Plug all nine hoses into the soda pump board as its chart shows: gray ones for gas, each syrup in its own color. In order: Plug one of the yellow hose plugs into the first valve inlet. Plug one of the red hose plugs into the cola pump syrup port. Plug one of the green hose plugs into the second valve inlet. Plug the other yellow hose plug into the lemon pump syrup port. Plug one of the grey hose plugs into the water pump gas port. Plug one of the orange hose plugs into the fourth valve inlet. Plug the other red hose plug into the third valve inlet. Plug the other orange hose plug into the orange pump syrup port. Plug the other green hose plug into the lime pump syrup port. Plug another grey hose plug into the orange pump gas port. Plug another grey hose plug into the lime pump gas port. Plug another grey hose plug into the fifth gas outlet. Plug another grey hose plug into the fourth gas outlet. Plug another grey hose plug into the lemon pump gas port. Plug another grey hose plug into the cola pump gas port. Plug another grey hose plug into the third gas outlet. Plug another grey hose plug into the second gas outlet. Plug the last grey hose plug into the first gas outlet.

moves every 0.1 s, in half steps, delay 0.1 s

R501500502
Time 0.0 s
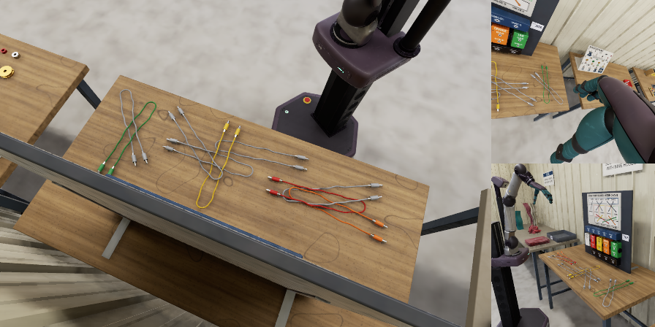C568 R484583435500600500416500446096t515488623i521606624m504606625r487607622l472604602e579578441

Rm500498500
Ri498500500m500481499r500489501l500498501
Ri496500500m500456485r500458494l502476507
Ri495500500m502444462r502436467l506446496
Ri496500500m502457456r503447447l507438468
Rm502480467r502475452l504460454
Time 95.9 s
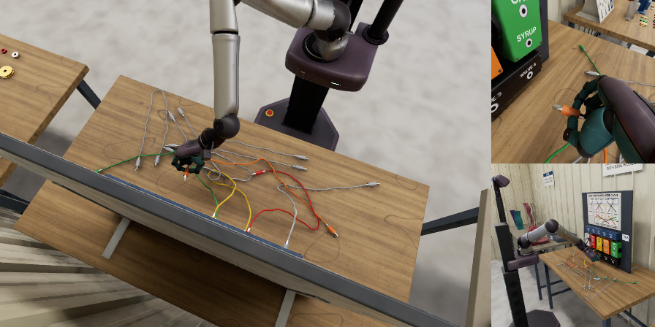C568 R449724327489589456403500525000t518537605i519560607m507545562r490543556l478542551e486629418

R413540441498516501500
R444534434
R466526439
R484514460501502502500
hold
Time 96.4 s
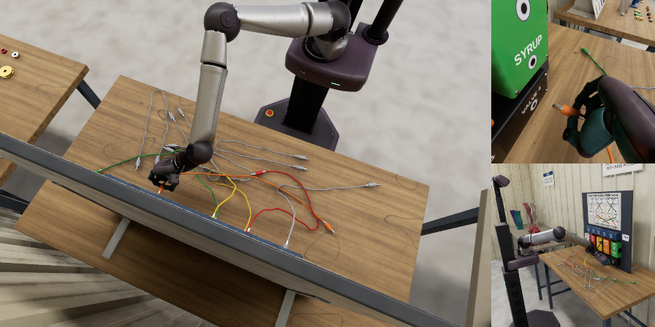C568 R430733315484589457407500536000t518537605i518560607m507545562r490543556l478542551e484644404

Rt502515492i503485491r500501499l500501499
R503496501498500501500t501510495i502489494m500501499
Rt501507497i502492496
hold
R503498501m500500501
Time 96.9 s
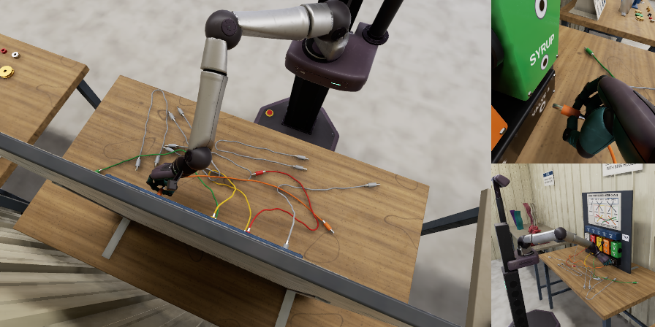C568 R429733313483589458407500537001t518537605i518560607m507546562r490544555l478542550e485646401

hold
hold
hold
hold
hold
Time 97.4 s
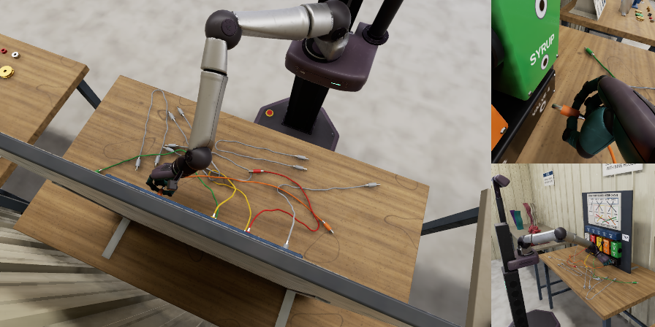C568 R430733313483589458407500537002t519536606i519560607m507546562r490544555l478543550e485646401

hold
hold
hold
R504500495503500498500
R507502489507502496500
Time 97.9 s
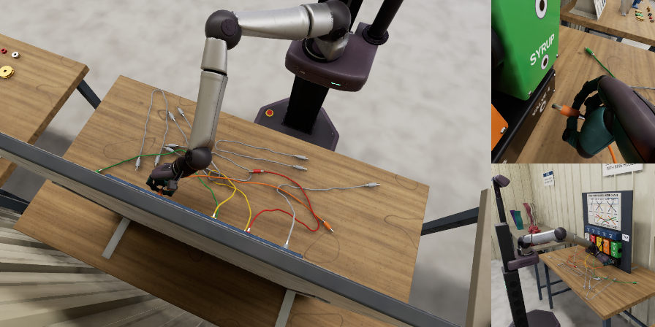C568 R430733313483589458407500537002t519536606i519560607m507546562r490544555l478543550e485646401

R507502484508502495500
R502500485507502496500
R497498488506500499500
R498498489
R496496490
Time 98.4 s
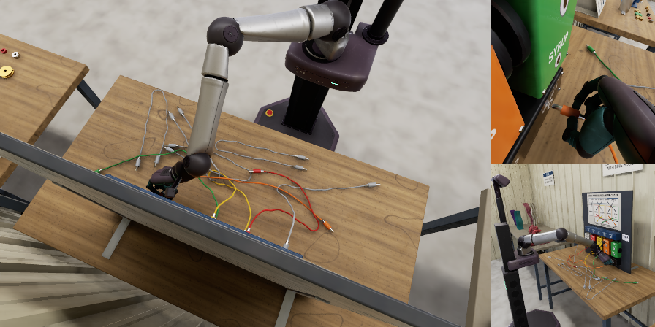C568 R430734310485591462407500538002t519536606i519560607m507546562r490544555l478543550e486648397

R497496492
hold
hold
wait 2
R502498499
R503498498
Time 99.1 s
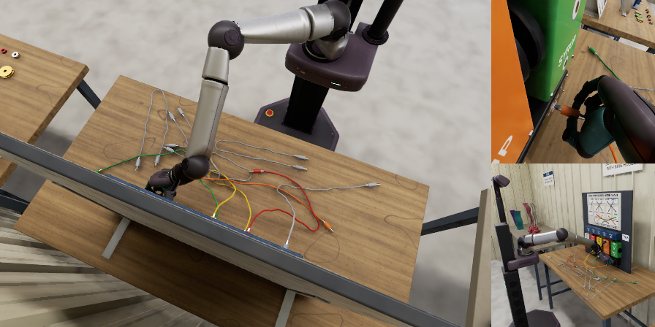C568 R429734308485592463407500537002t519536606i519560607m507546562r490544555l478543550e486649396

R505498497
Rt501509496i501490495r499499500l500499501
Rt501512494i501488493
Rt502514493i502487492
Rt502516491i503485491
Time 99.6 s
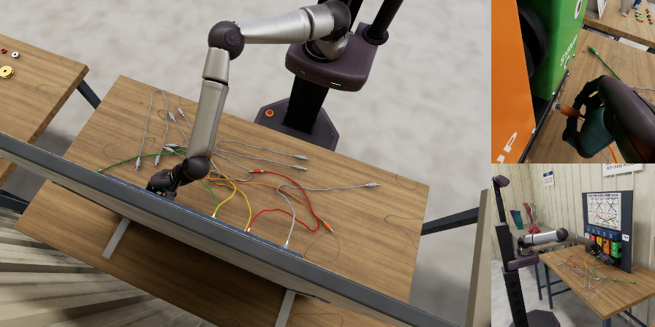C568 R430734308485592463407500537001t519536606i518560607m507546562r490543556l478542551e487649395

Rt501513493i502487493l501500500
Rt501515492i501485491
Rt501511495i502489494r500501499
Rt500507497i501492496m500500499
R503496498t500509495i499489493r500501500
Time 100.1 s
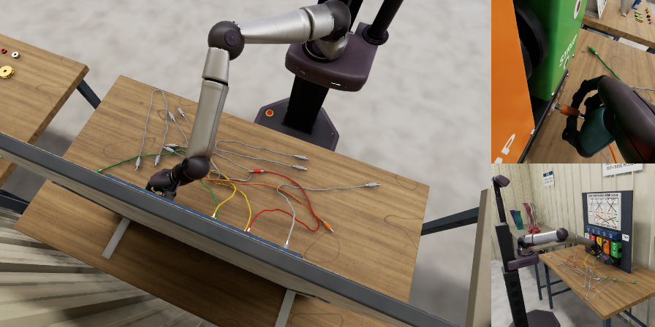C568 R429734308485592463407500538001t519537606i520561607m507546562r489543555l478542551e486649395

R502494499i502490494
R500494496496500500500t501508496i502491496
R497494492492500503500m500500501
R497494488490500504500t501510495i501489495
R498494485490500504500t501512494i502487493
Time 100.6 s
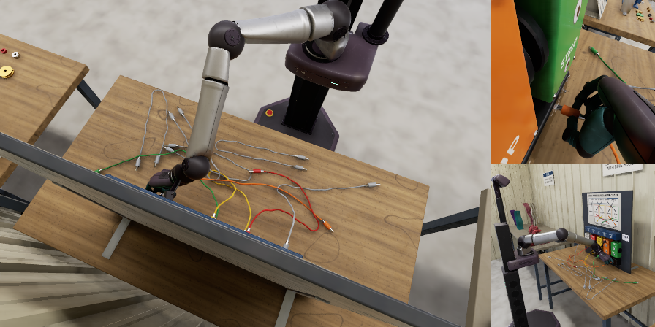C568 R429733307484591461407500538002t519536606i519561607m507546562r490544556l478542551e486649395

R499494484492500503500t502514492i503486491
R498494482t503516491i504484490
R499494479t504518490i504482489
R498494478t504518489i504481488
R499494479
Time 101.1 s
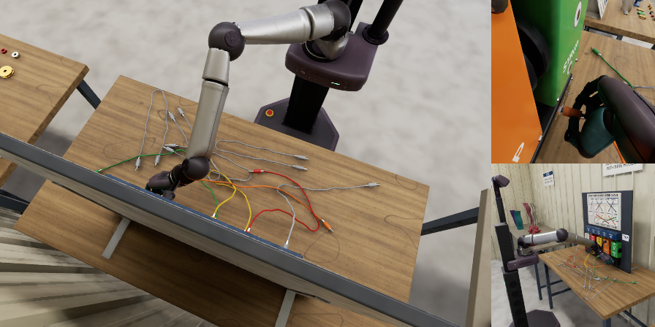C568 R428733305483589457408501539001t516537605i518561607m507546563r490544556l478542551e487649395

Rt504518489
hold
hold
hold
hold
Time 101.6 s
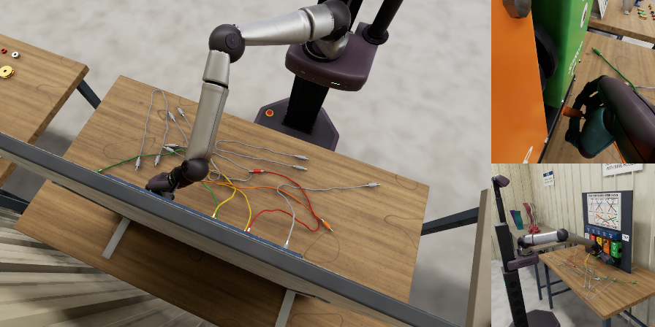C568 R428733304483589457408501539001t515538605i518561607m507546563r490544556l478542551e487650394

R504494495
R504496500
R507498503
R508498505
hold
hold
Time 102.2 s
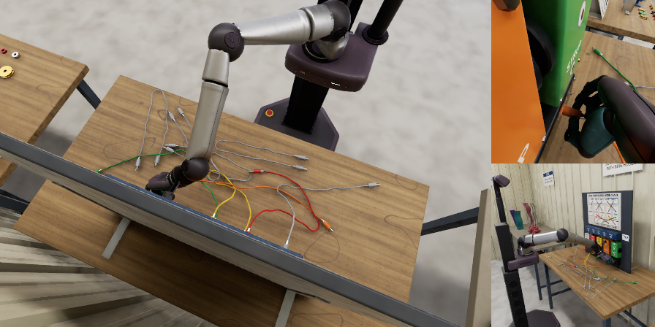C568 R428733305483589457407501538001t517538605i518561607m507546563r490544556l478542551e487649395

hold
R503496501
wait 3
Rt502511494i502488494
Rt500502499i500497499
Rt500498500i500501500
Rt500496500i500503500
Rt500494500i500505499m500499502r500499501l500499501
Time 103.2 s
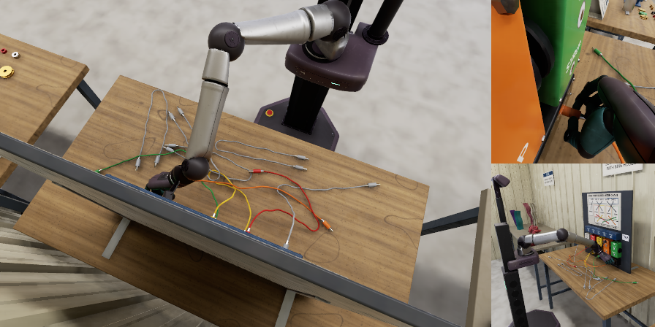C568 R428733305483589457407501538003t517536606i518562608m507546563r490544556l478542551e487649395

Rt500492501i499505499m500498506r500498505
Rt500494501m500498507r500499504l501498505
Ri500501501m500499507r500498507l501499504
R503490508t501499500m500500506r500500504
R509468518500502500500l501499503
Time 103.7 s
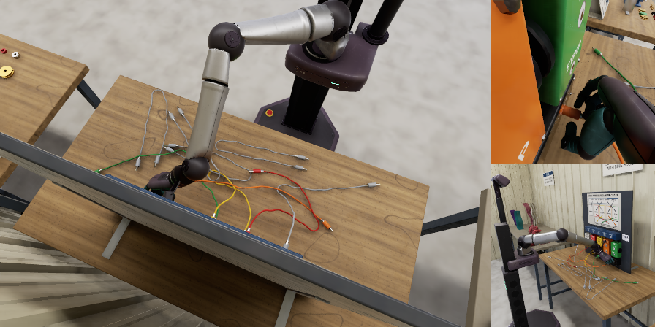C568 R428733305483589457407501538013t517528606i517568607m507543570r490542561l478540555e487649395

R517448539500506500500i500499500r500500502l501499503
R531442565500516500500m500500501
R552450583500526500500l500500502
R582462581500536500500r500499501
R608474567500540500500
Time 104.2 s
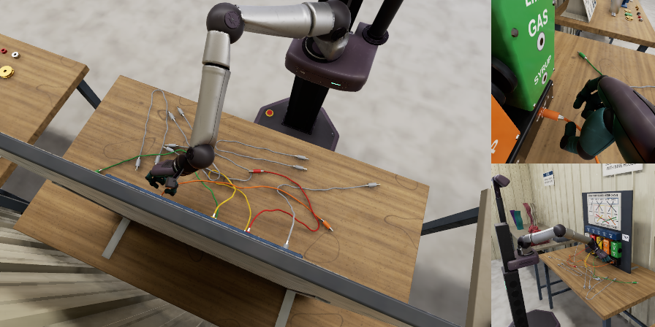C568 R433724315479589458411501545012t518528606i518567608m507543574r490541565l479539558e486638402

R627486548502540499500r500499501e521464484
R636492535502540499500e521478470
R638496529502538499500e522488460
R639494526500538500500e525492454
R639496526502538499500e525498449
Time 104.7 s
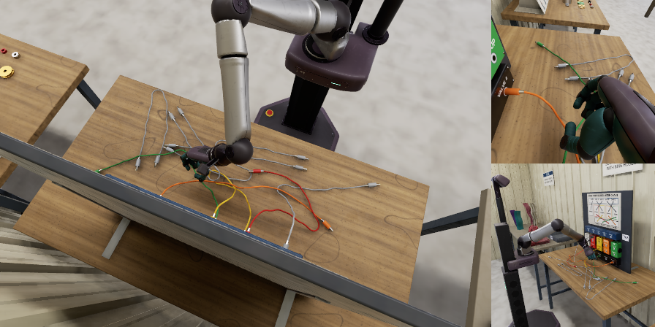C568 R459720326468588466428501570012t518528606i518567608m507543574r490540566l479539559e491629400

R641496525502540499500e527502445
R640496523502540499500e528506443
R641496525502538499500
R639496526502538499500e545496436
R638502524502540499500e558486431
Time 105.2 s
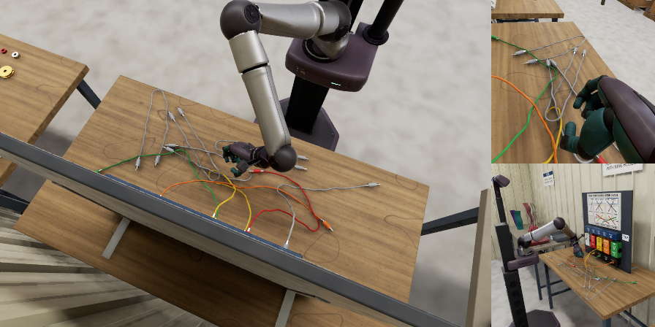C568 R489719332459588477452501588012t518528606i518567608m507543574r490540566l479539559e497629389

R635514524500542500500e566490425
R619534520500544500500e551518428
R582566515500542500500e529550437
R545584507502538499500
R519586504501528497500
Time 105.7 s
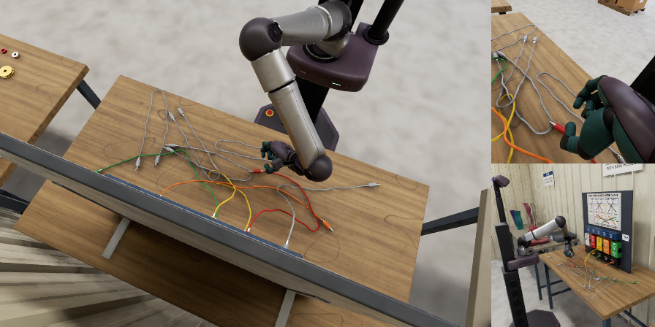C568 R516724337453588490481501598012t518528606i518567608m507543574r490540566l479539559e508630374

R507566503501520497500
R502536503
R501514502
hold
hold
